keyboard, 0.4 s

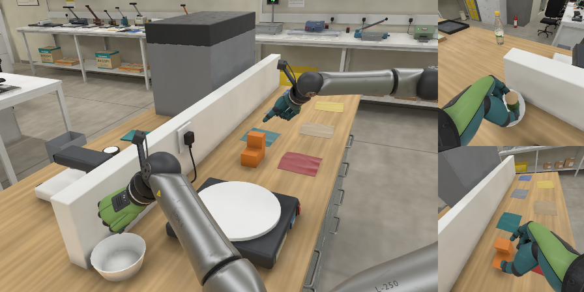R 158 433 1053, -66 73 17, 43 18 89, 33, tips 15 14 124, 15 80 125, 6 43 74, -10 40 66, -21 39 60. L -239 483 605, -10 83 55, 93 -13 35, 17, tips 15 -25 124, 15 -68 125, 6 -45 63, -10 -43 56, -22 -42 51. Camera 1523, -2 46 89, 100 4 0

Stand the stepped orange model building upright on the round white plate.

R> a7 f40 w41 i9 l3 L> a24 f44 s8 k8 q6 j1 x15
